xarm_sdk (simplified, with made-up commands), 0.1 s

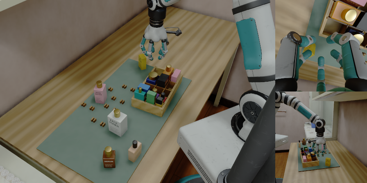R 613 60 891, -1 0 -100, -6 100 0, 49, tips 0 -32 146, 31 -10 147, 19 26 147, -19 26 146, -31 -10 146. Base. Camera -215 538 1545, 66 -31 -69, -42 -91 1
arm.set_servo_cartesian([612.8, 60.3, 890.6, 179.9, -0.5, -176.8])
arm.set_gripper_position(261)
arm.move_thumb(0.0, -32.4, 146.4)
arm.move_index(30.8, -9.8, 146.7)
arm.move_middle(19.0, 26.2, 146.8)
arm.move_ring(-18.9, 26.0, 146.5)
arm.move_little(-31.0, -10.0, 146.4)
base.move(0.0, 0.0, 0.0)

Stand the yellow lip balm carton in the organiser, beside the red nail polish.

arm.set_servo_cartesian([659.9, 76.4, 876.3, 180.1, -0.2, -180.8])
arm.move_thumb(0.0, -32.5, 146.4)
arm.move_index(31.2, -9.8, 146.8)
arm.move_middle(19.3, 26.5, 146.9)
arm.move_ring(-18.6, 25.3, 146.6)
arm.move_little(-30.7, -9.5, 146.7)
base.move(-0.3, 0.1, 0.0)
